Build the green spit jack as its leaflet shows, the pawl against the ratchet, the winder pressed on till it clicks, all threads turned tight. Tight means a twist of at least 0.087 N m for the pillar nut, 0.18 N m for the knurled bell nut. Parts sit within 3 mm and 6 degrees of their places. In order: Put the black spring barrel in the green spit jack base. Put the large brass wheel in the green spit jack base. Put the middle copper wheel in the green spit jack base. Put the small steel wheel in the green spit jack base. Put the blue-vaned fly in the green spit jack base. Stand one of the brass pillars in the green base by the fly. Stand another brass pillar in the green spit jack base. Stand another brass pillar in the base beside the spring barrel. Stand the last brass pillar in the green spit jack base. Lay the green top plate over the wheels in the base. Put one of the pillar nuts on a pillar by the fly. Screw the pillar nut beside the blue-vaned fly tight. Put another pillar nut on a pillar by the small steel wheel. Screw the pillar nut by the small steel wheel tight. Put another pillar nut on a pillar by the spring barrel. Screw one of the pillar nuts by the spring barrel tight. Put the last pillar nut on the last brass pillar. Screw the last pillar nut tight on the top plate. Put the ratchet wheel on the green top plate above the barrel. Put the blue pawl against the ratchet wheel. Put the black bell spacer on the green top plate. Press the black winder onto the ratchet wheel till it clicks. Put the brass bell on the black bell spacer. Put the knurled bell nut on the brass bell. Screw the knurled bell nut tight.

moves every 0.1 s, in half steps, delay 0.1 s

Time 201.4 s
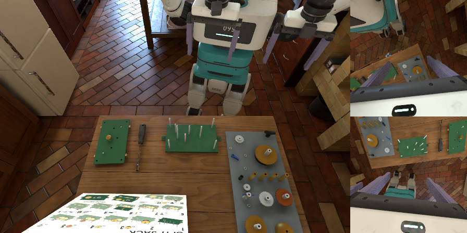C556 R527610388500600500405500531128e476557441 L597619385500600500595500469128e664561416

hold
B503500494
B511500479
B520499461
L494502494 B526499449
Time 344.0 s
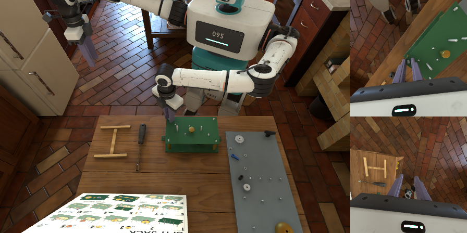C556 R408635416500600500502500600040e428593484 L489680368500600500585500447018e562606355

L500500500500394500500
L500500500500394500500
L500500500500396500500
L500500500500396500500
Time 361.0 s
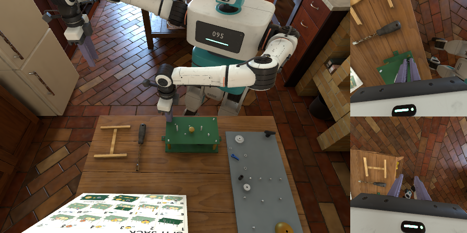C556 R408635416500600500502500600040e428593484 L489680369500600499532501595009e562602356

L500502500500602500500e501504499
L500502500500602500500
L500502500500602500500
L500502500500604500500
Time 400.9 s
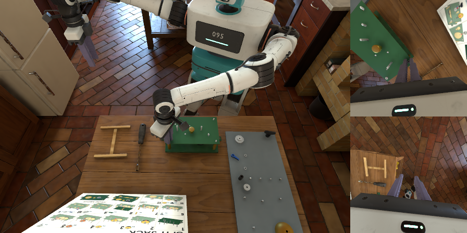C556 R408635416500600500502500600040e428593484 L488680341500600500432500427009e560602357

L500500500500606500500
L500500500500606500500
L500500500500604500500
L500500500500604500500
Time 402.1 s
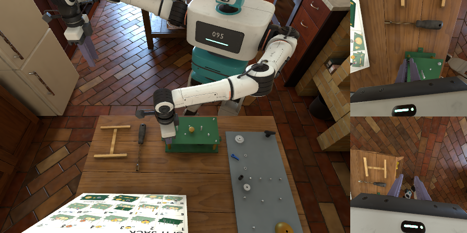C556 R408635416500600500502500600040e428593484 L488680341500600500502500600009e562608355

L500500500500604500500
L500500500500604500500
L500500500500604500500
L500500500501604499500
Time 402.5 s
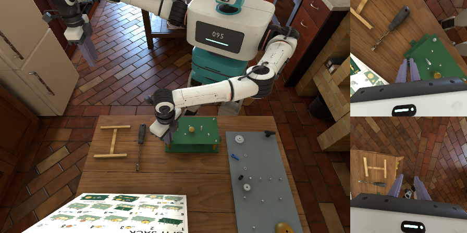C556 R408635416500600500502500600040e428593484 L488680341500600500573500568009e562609355

L500500500500606500500e496496501
L500500500500606500500
L500500500500604500500
L500500500500604500500
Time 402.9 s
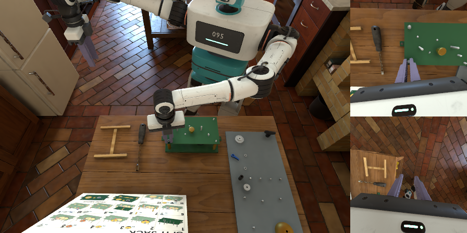C556 R408635416500600500502500600040e428593484 L488680341500600500600500494009e562609355

L500500500500606500500
L499500499500606500500
L499500499500598500510
L499500499500560500509
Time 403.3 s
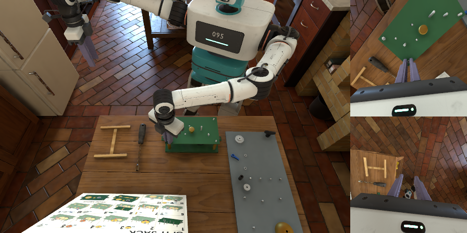C556 R408635416500600500502500600040e428593484 L488680341500600500566500425009e562611355

L499500499500520500500
hold
hold
hold
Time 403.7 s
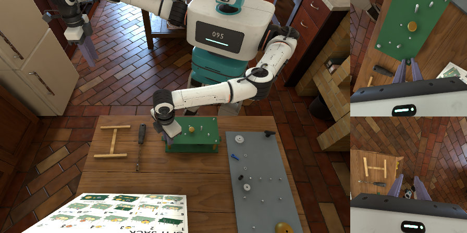C556 R408635416500600500502500600040e428593484 L488680341500600500559500419018e562611355

L501500501
hold
hold
hold
L500500500500456500500
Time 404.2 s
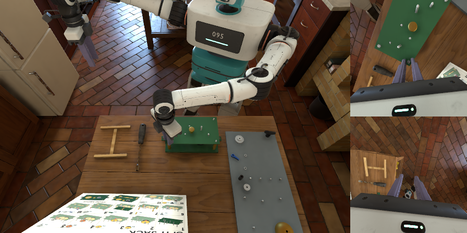C556 R408635416500600500502500600040e428593484 L488680341500600500559500420018e562611355

L500500500500412500500
L500500500500396500500
L500500500500394500500
L500500500500394500500
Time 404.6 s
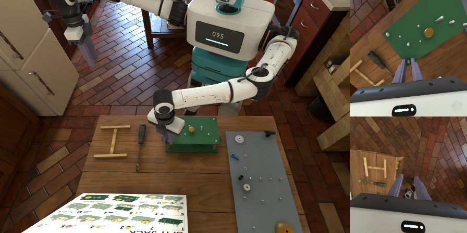C556 R408635416500600500502500600040e428593484 L488680341500600500596500470018e562610355

L500500500500396500500
L500500500500396500500
L500500500500394500500
L500500500500394500500
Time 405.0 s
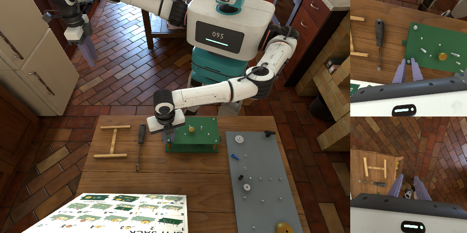C556 R408635416500600500502500600040e428593484 L488681341500600500587500548018e562609355

L500500500500396500500e497486503
L500500500500396500500
L500500500500394500500
L500500500500394500500
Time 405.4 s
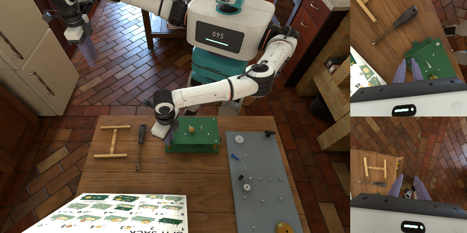C556 R408635416500600500502500600040e428593484 L488681341500600500526500597018e562607355

L500500500500396500500
L500500500500396500500
L500500500500396500500
L499500501500396500500
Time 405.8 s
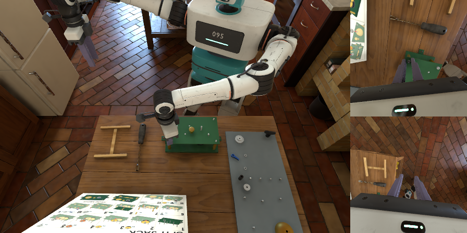C556 R408635416500600500502500600040e428593484 L488681341500600500448500585018e561606356

L499500501500394500500
L500500500499394499500
L501498499500396500500
L500500500500396500500
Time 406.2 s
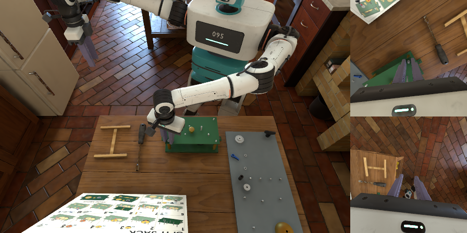C556 R408635416500600500502500600040e428593484 L488681341500600500402500522018e561604356

L501500499500394500500
L500500500500394500500
L500500500500394500500
L500500500500396500500
